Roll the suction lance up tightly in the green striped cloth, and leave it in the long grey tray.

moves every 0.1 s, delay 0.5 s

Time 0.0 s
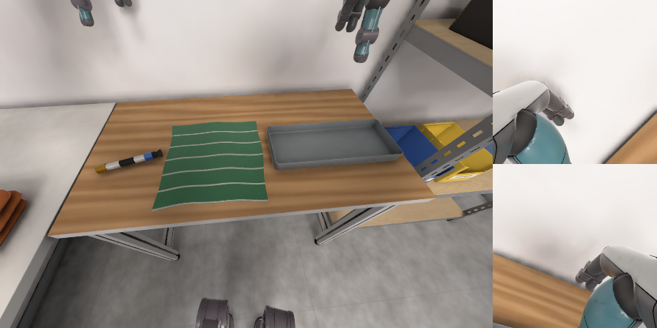C556 R557532345500600500514500599119t521486652i530630654m506630655e653515273 L427529378500600500488500401119t522514652i530370654m506370654e356541290

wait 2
R500501500 L500501500
Re501498499 Le499497497
hold
Re501493497 Le497492494
Re501494497 Le497492494
Re502491496 Le496489492
Re502492496 L500502500e497490492
R500501500e502490495 Le496489491
Re502490495 Le496487491
Re502489495 Le496487491
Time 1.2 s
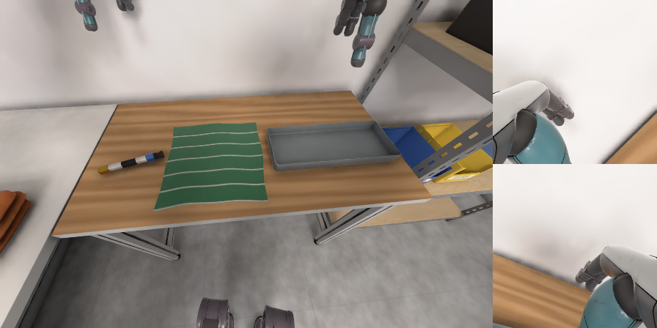C556 R557535346500600499513501599119t521486652i530630654m506630655e654517273 L427532379500600500488500401119t522514652i530370654m506370654e355543289

Re502488495 L500500500e496485490
Re502487495 Le496484490
Re502487495 Le496484490
Re502487495 Le496483490
Re501487495 Le496482490
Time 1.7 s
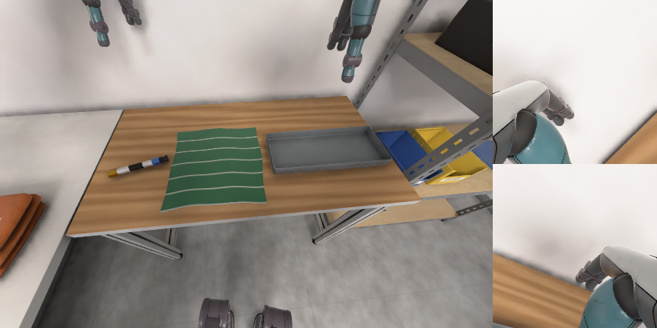C556 R558543348500600499513501599119t521486652i530630654m506630655e655520273 L427540381500600500488500401119t522514652i530370654m506370654e354545287

Re501486495 Le496482490
Re501486495 Le497482491
Re501485495 Le497482491
Re501486495 Le497482491
Re501486495 Le497482491
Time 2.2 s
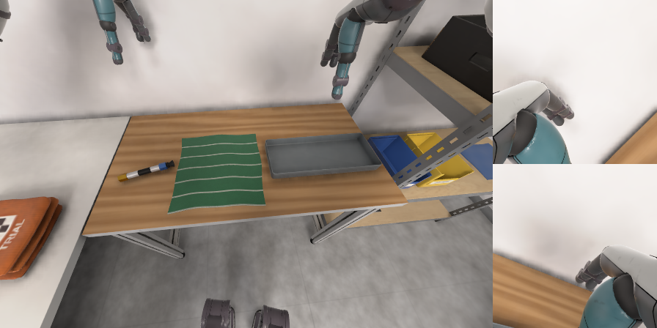C556 R558555351500600499514501599119t521486652i530630654m506630655e656525273 L428551384500600500488500401119t522514652i530370654m506370654e352549285

Re500486495 Le498482492
Re500485495 Le498482492
Re500485495 Le498482492
Re500485495 Le499483493
R500499500e499486495 L500499500e499485494
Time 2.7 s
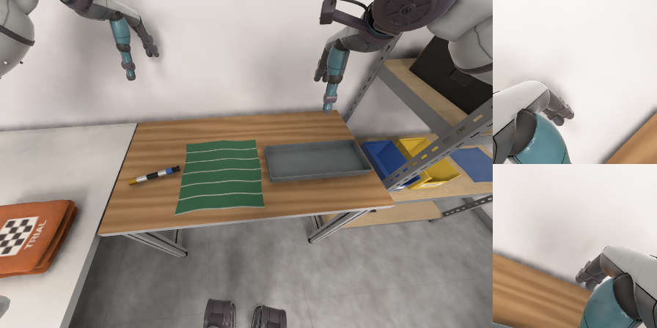C556 R558567354500600499514501599119t521486652i530630654m506630655e657530274 L428564387500600500488500401119t522514652i530370654m506370654e351551284

Re499489496 Le500487495
R500499500e499492496 Le500490496
Re500493497 L501499500
R500499500
Re500496499 L500498500e499495498
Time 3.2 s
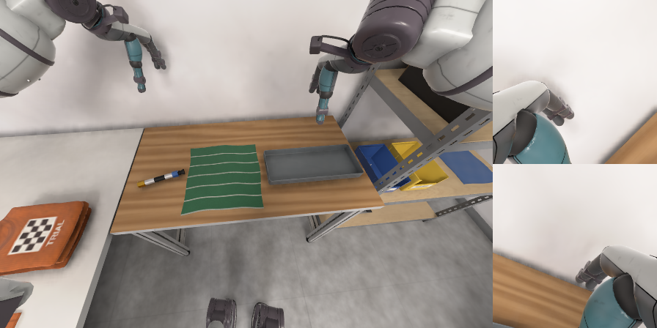C556 R559578358500600499514501599119t521486652i530630654m506630655e657534275 L429575391500600500488500401119t522514652i530370654m506370654e351554284

hold
L499497500
L500501499
hold
hold
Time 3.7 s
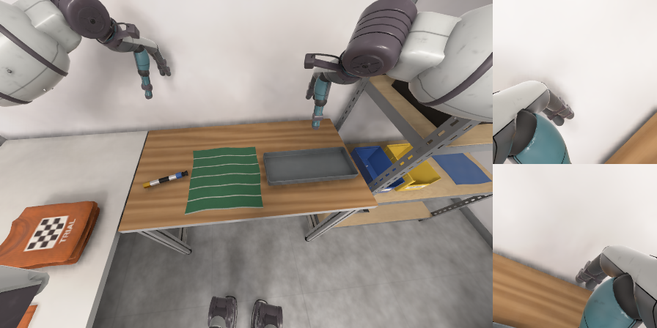C556 R559585361500600499514501599119t521486652i530630654m506630655e657537276 L429582393500600500488500401119t522514652i530370654m506370654e351557285

hold
R496504494500494500500t500503501i500497501m500497500 L499503494500499500500t500497501i500503501m500503500
R491509488500486500500t500506501i500493501m500493500 L499509488500497500500t500494501i500507501m500507500
R486516481500477500500t500510501i500490501m500490500 L498517478500494500500t500491501i500510501m500510500
R481520476500471500500t500511501i500490500m500489500 L497522470500492500500t500489501i500510500m500511500
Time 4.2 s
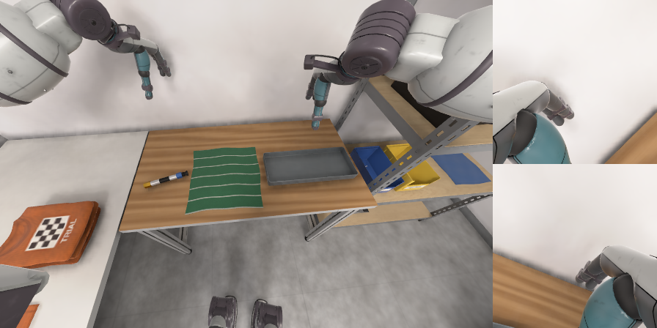C556 R559586361500600500514500599119t521486652i530630654m506630655e657537276 L429582394500600500488500401119t522514652i530370654m506370654e351556285

R479524472500467500500t500511500i500491500m500489500e510509483 L496527464500490500500t500489500i500509500m500511500
R478525471500466501500t500510500i500490500m500489500e509508484 L496529461500489500500t500489500i500510500m500511500
R478525472500466501500t500510500i500490500m500489500e507508487 L496531460500489500500t500490500i500510500m500511500
R478525473500466501500t500510500i500490500m500489500e504509492 L496531460499489500500t499490500i500511500m500511500
R477525472500466501500t500511500i500490500m500489500e502508496 L496531461499489500500t500489500i500510500m500511500
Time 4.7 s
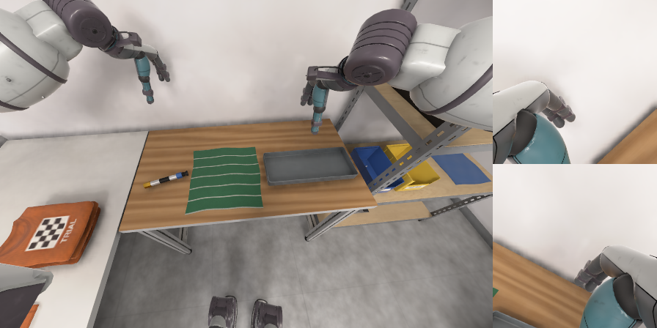C556 R556589357501600499496501600109t521493653i530622655m506624654e659539273 L429586389500600500492500400109t522507653i530378655m506376654e349556281

R477526472499466501500t500509500i500489500m500489500 L496532461499489500500t500490500i500511500m500511500
R477525472499466501500t500509500i500489500m500490500 L496532463500490500500t500491500i500511500m500511500
R477526473499466501500t500508500i500495500m500495500 L496535464499491500500t500491500i500510500m500506500
R477527472499466501500t500502500i500496500m500496500 L497538467499492500500t500491500i500505500m500505500
R477529472499466501500t500502500 L497539470499493500500t500500499i500503500m500502500
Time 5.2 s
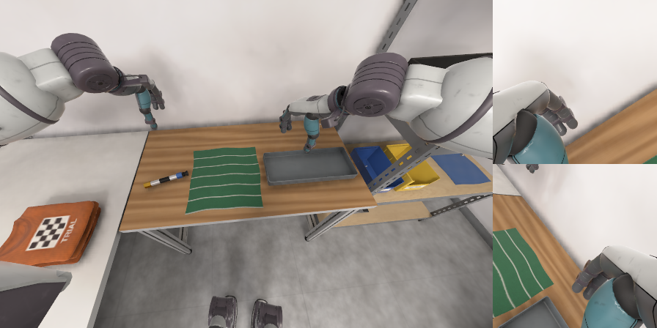C556 R545602343502600500442501581077t522509654i530606655m506606654e662543268 L427601370500600501511501401076t522491654i530394655m506394654e342553268

R477534471499469501500i500496500e484516520 L498542473499495500500t501490498i500510498m500507499
R477537472499473500500t500508499i500494499m500497499e483518521 L498543476500496500500t500499500i500501500m500502500
R479540474499481500500t500502500i500501500m500501500e484520518 L498542480500497500500t500495500i500503500m500501500
R483538479499488500500i500502500m500501500 L498538484t499502501i500495501
R489530485500494500500 L499529490
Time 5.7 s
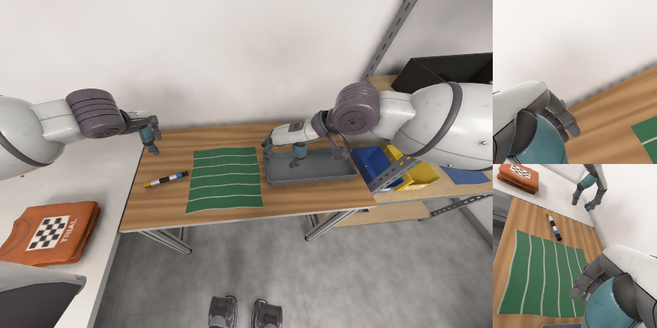C556 R534615329501600501406501535052t522522654i530594655m506594654e660549271 L425618352500600500528500404047t521476654i530409655m506407654e338550258

R493520491t500499500i500501500 L500519494
R497510495 L500509497i500499500
hold
hold
hold
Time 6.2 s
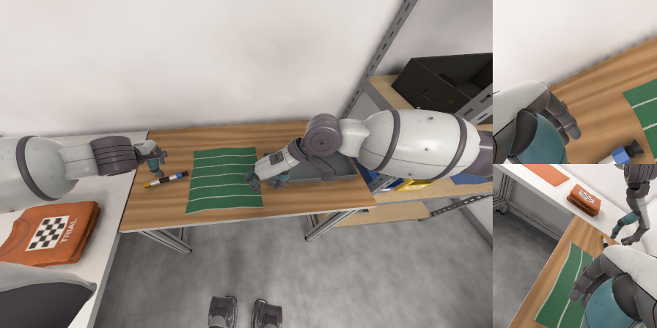C556 R524633316501600500400501495046t521525653i530591655m506592654e653558279 L424639340500600500534500406039t522472653i530413655m506411654e338553255

hold
L500502500
L500504501
L499506501500499500500
L499506501
L499506500
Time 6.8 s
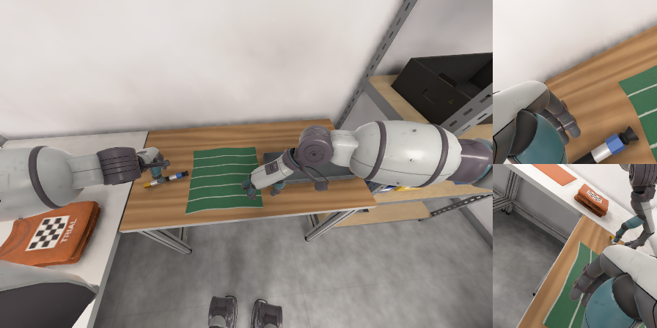C556 R522638314500600500400500493048t521524653i530592655m506592654e651562280 L423644339500600500534500406042t521473653i530411655m506411654e338555255

L499505500
L499505500
L500505501
L501506501
L500506500
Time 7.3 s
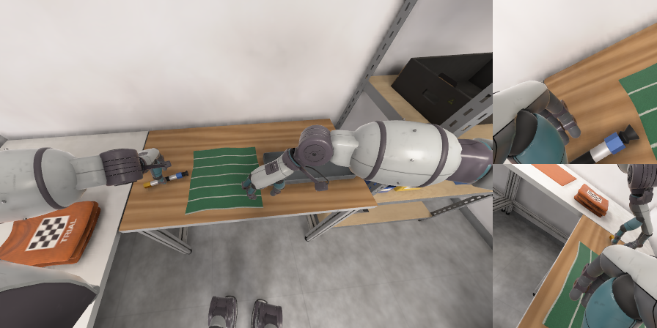C556 R522638314500600500400500493048t521524653i530592655m506592654e651561280 L423646339500600500535500406042t521473653i530411655m506411654e338556256

L500506500
R499500500 L500506500
L501506500
L500506500
L500506500
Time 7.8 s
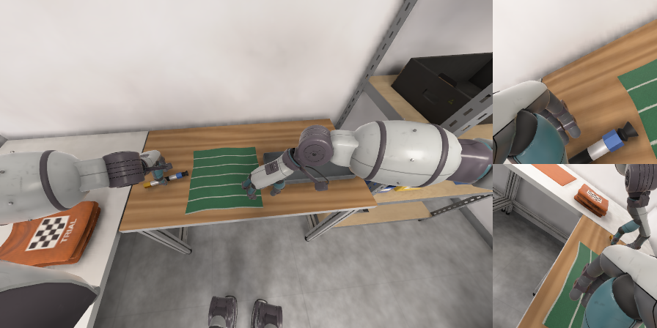C556 R522638314500600500400500493048t521524653i530592655m506592654e651561280 L423649339500600500535500406042t521473653i530411655m506411654e339557256

L500506500
L500506500
L500500500
hold
hold
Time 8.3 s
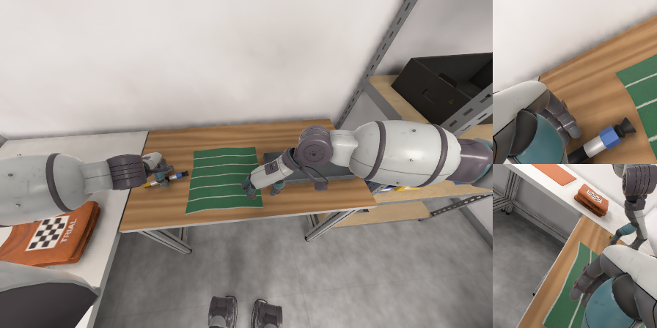C556 R521638314500600500400500493048t521524653i530592655m506592654e651562280 L423652339500600500535500406042t521473653i530411655m506411654e339559256

hold
hold
hold
Lt500498500i500502500m500501500
Lt500494500i500506500m500505500
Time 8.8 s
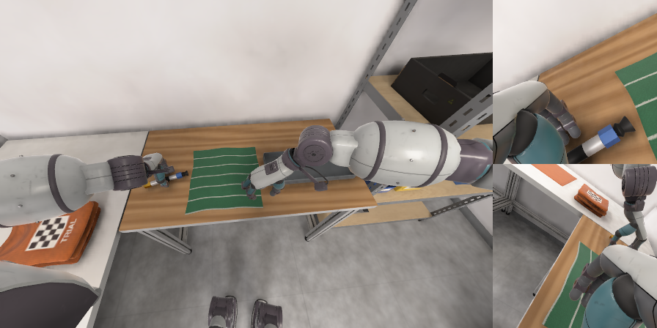C556 R521638314500600500400500493048t521524653i530592655m506592654e651562280 L423653339500600500535500406042t521473653i530411655m506411654e339560256

hold
L499501499t500495500i500506500m500505500
Lt500495500i500506500m500505500
Li500506500m500505500
L500501500t500496500i500506500m500505500
Lt500495500i500506500m500505500
Lt500498500i500506500m500505500
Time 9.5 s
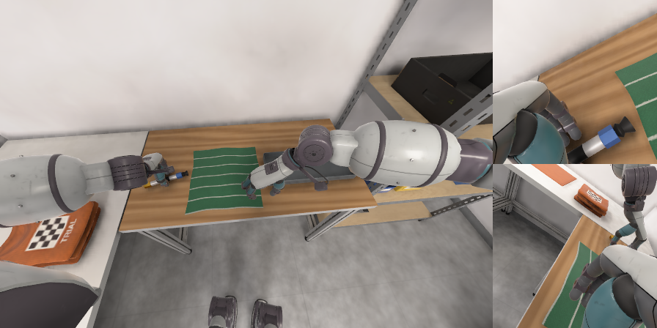C556 R521638314500600500400500493048t521524653i530592655m506592654e651562280 L423653339500600500535500406033t521469653i530415655m506415654e339560256

Lt500500499i500507499m500505500
Li500507499m500505500
Lt500501500i500502500m500505500
Lm500505500
Lt500496499i500502499m500500499
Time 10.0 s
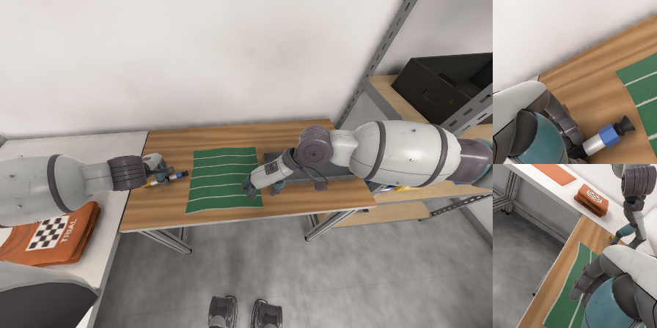C556 R521638314500600500400500493048t521524653i530592655m506592654e651562280 L423653339500600500535500406021t521464654i530423655m506422654e339559256

Lt501491498i500505498m500500499
Lt501487497i500508497m500502498
hold
Lt501488497i500508497m500504498
hold
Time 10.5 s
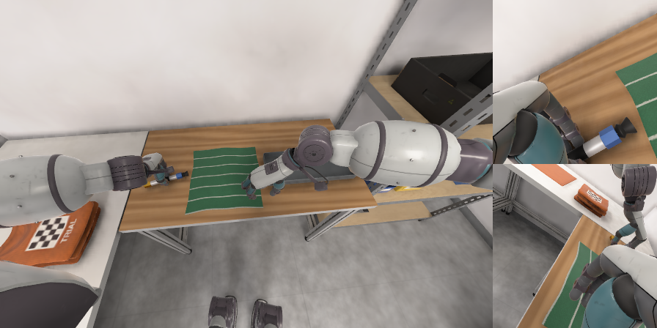C556 R521638314500600500400500493048t521524653i530592655m506592654e651562280 L423653339500600500535500406016t521466654i530428655m506429655e339559256

hold
L500492500m500504499
L501482501
L506469504500501501500
L513464508500502501500
L526471516500504500500
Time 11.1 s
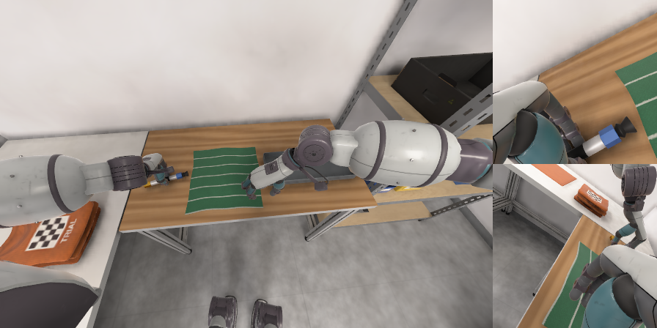C556 R521638314500600500400500493048t521524653i530592655m506592654e651562280 L423653339500600500535500406014t521463653i530429654m506428654e339559256

L539485524500505500500
L546496529499506500500
L548500529499507500500e529541541
L547501529500507500500e530535540
L547500528501507500500e532533538
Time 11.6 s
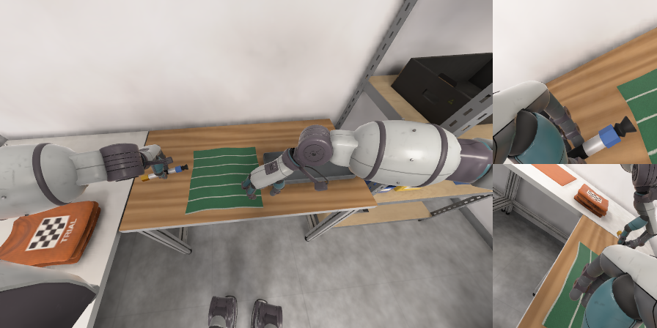C556 R521638314500600500400500493048t521524653i530592655m506592654e651562281 L426641341499600500533501406014t521463653i530429654m506428654e339557257

L547500528501506500500e534531537
L547500528501506500500e536527537
L547501529501506500500e537523536
L547502528501507500500
L543503526501506500500
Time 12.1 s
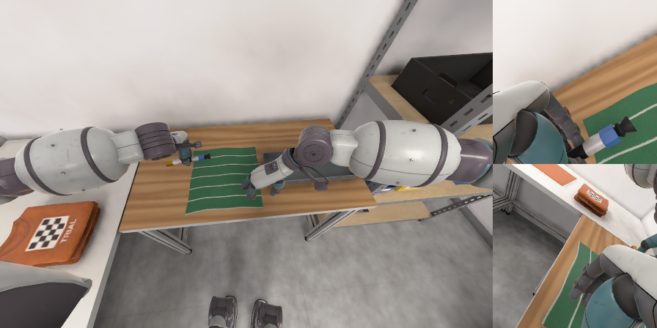C556 R521638313501600500400501493048t521524653i530592655m506592654e651561280 L449639355500600499522499403014t521463653i530429654m506428654e350575274

L537508522500505500500
L524512514500503499500
L511515506
L501511501
L499504499501500500500
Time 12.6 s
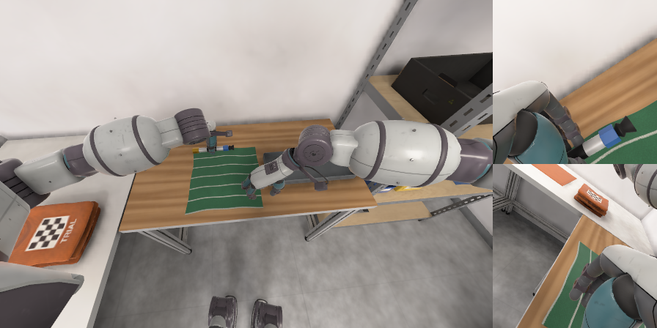C556 R521638314501600500400501493048t521524653i530592655m506592654e651561280 L473640369499600500511500401014t521463653i530429654m506428654e369589293

hold
hold
hold
L499505500
L499510500500499500500e500501499
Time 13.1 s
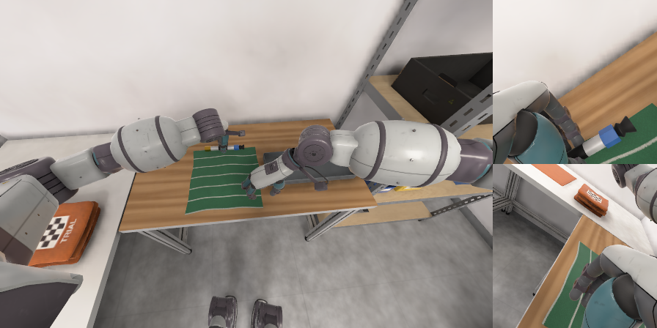C556 R521638314500600500400500493048t521524653i530592655m506592654e651562280 L481645374500600499508499400014t521463653i530429654m506428654e379595299

L499514500500498500500e501503499
L499512501500498500500
L499513500
L500510500500499500500t501491498i500506499m500503499
Lt500497499i500502499m500501499
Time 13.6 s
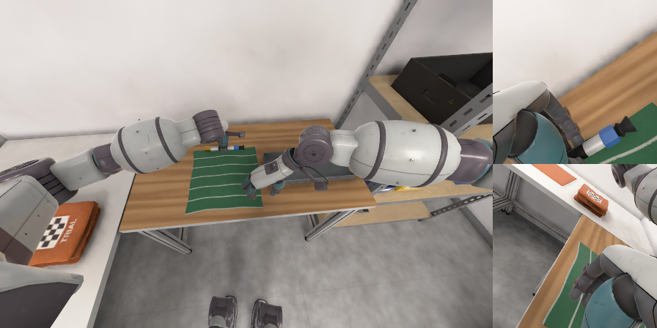C556 R521638314500600500400500493048t521524653i530592655m506592654e651562280 L481647374499600500508500400014t521463653i530429654m506428654e378595298

Lt500501500i500500499m500499500
L500500500i500499500
Li500499500m500499500
Lt500501500i500499500m500499500
Lt500503500i500497500m500497500
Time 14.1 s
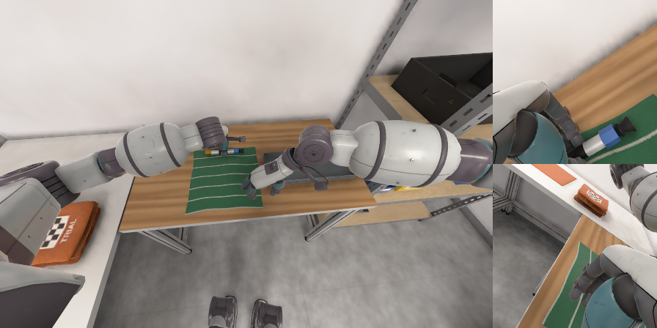C556 R521638314500600500400500493048t521524653i530592655m506592654e651562280 L481653374499600499510499401014t521463653i530429655m506428655e379597298

Lt500507500i500490500m500491500
Lt500509500i500487500m500488500
Lt500505500
Lt500501500
Lt500498500
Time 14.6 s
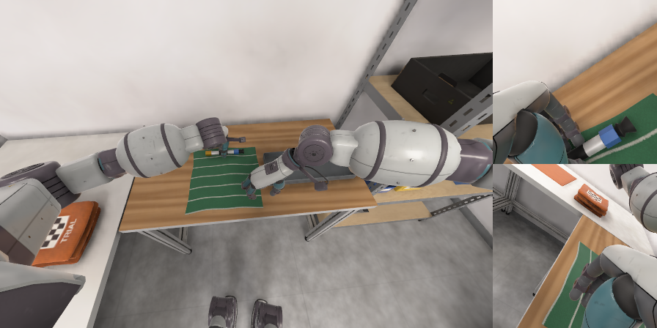C556 R521638314500600500400500493048t521524653i530592655m506592654e651562280 L481653374499600500510500401018t521466653i530427654m506426654e379597298

Lt500497500
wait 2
R499501500 L500492500
R497501500 L500483498500501500500t500502500i500498500m500498500
R495502500 L497473491500506500500t500505500i500494500m500494500
R493503500 L494472481500513500500t500506500e476478492
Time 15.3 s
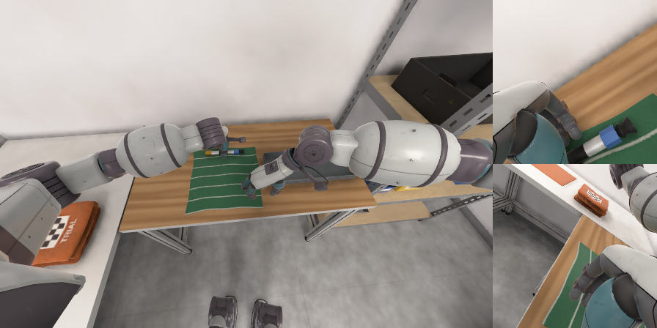C556 R521638314500600500400500493048t521524653i530592655m506592654e651562280 L481653374499600500510500401036t521471653i530414654m505414654e379597298

R491504499 L489479469500522500500e463471481
R489504499 L486492459500530499500
R488506499 L484501453499533499500
R487507499 L484502453499534499500
R488508500 L485501453499534499500
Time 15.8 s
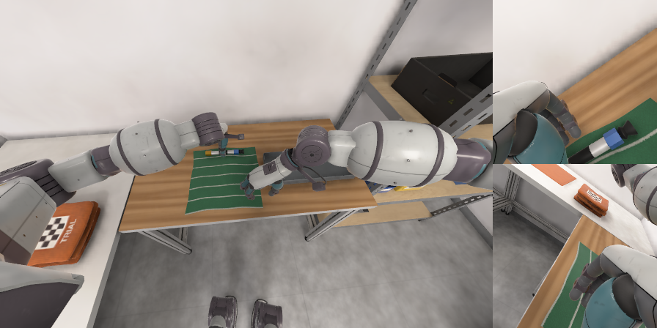C556 R520639313500600500400500493048t521524653i530592655m506592654e650562281 L480645372499600500505500400042t521473653i530410654m505410655e377595297

R490509500 L485501453499534499500
R492510500500500501500 L485501453499534499500
R495510500 L484501453499534499500
R496510500 L484502453499534499500
R497510499500500500500 L485502454499533499500
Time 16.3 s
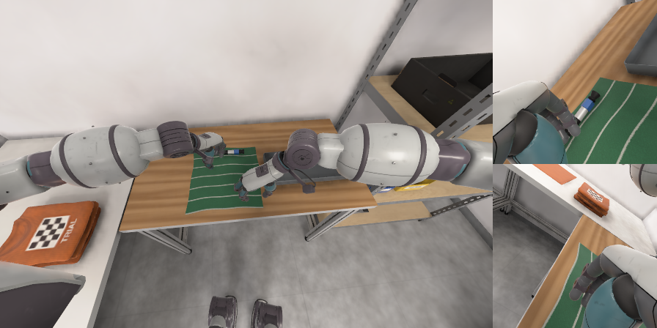C556 R515642313501600500400501493048t521524653i530592655m506592654e647565285 L474642351499600501454500411047t521476653i530408654m505408655e358580284

R498511499 L485503454498533499500
R499510500 L486505457498531499500
R500509501e498501502 L489512467498524499500
R500508500 L493520478498516500500
R501506500 L497522490499508500500
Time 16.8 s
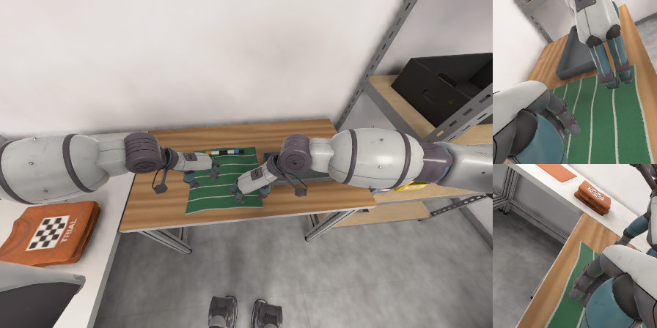C556 R511647313500600500400500493048t521524653i530592655m506592654e643569287 L466643328499600502412500452047t521476653i530408654m505408655e344564269

R500504500 L499519497499503500500e503505505
L500511499
L500504500
hold
hold
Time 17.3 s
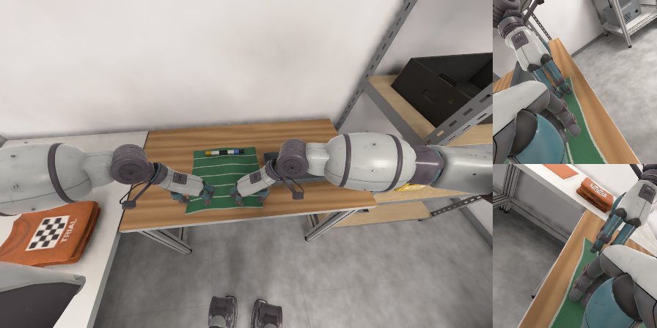C556 R511651313500600500400500493048t521524653i530592655m506592654e642570288 L461648311500600501400500491048t521476653i530408654m505408655e340557262

hold
R500501501 L500501500
R501502501 L500502500
R500504500 L500504500500500499500
R500504500 L500504500
R500504500 L500503500
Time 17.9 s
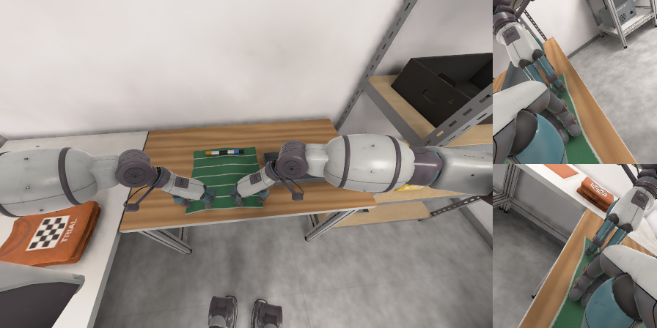C556 R511652313500600500400500493048t521524653i530592655m506592654e642571288 L461652310500600500400500492048t521476653i530408654m505408655e341559263

hold
Lt501500500
hold
Li499500500
hold
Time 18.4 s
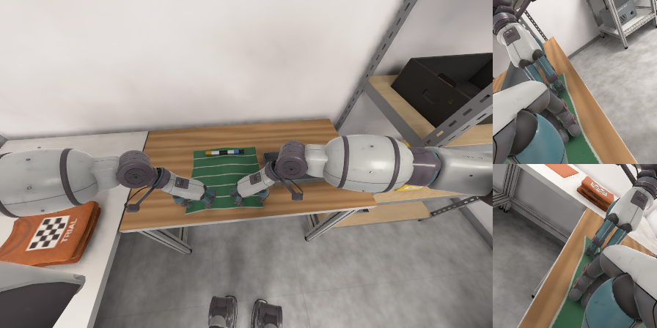C556 R511653314500600500400500493048t521523653i530592655m506592654e642571288 L461653311501600500400501492048t521476653i530408654m505408655e341559263

Ri500501500 L500503500500500501500
R500503500t500502500i500498500m500499500 Lt501498500i500501500m500502500
R499503500t500506500i500495500m500495500 L501503500t501495500i500504500m500505500
R498504500 L502503500
R497504500i500495500m500495500 L503503500t500496500i500504500m500505500
R497504500t500505500i500495500m500495500 L503503501t500496500i500504500m500505500
R497504500i500495500m500495500 L503504501i500504500m500505500
R497504500t501505500i500495500m500495500 L503503501t500496500m500505500
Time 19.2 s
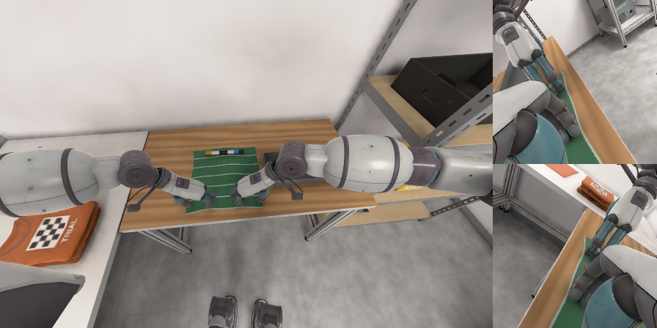C556 R511653314500600500400500493048t521524653i530592655m506592654e642571288 L461653311500600500400500492047t521476653i529408654m505408654e341559264

R496504500t501506500i500494500m500495500 L503503500t500495500i500503500m500505500
R496504500i500494500m500495500 L504503501t500495500i500503501m500505500
R496504500t501506500i500494500m500495500 L504504501t500495500i500503501m500506500
R497504500t500506500i500494500m500495500 L504504501t500494500i500504501m500506500
R497504500t500506500i500494500m500495500 L503503500t500494500i500504500m500506500
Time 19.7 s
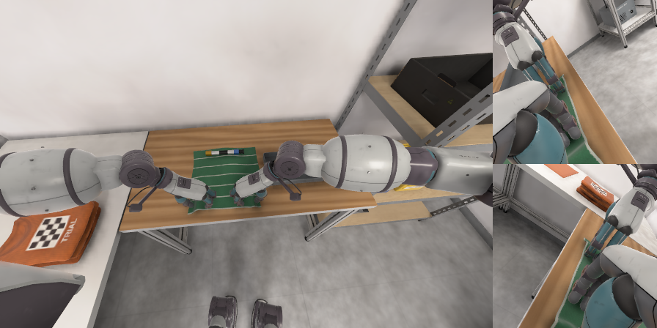C556 R509653313500600500400500493036t521529654i530586655m506584654e641572289 L462653311500600500400500492037t521473653i529413654m506416655e342560265

R497504500t500507499i500494499m500495500 L503503500t500494500i500505500m500506500
R497504500t500507499i500493499m500495500 L503504501t500494500i500505500m500506500
R497504500t500506500i500494500m500495500 L503504501t501493499i500505500m500506499
R497503500i500495500m500495500 L503503501t501492499i501505500m500506499
R497503500t500504500i500494500m500495500 L504503501t500493500i500505500m500506500
